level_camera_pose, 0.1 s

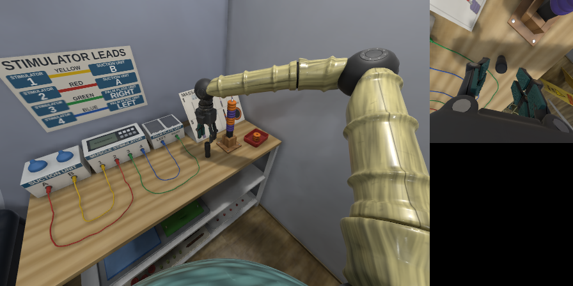R -39 473 616, 0 100 0, 85 0 -53, 56. Head -9 40. Camera 614, 0 65 76, 100 0 0
R490618404500600500585500447056 E500500

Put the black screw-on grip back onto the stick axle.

R490622404500600500585500448056
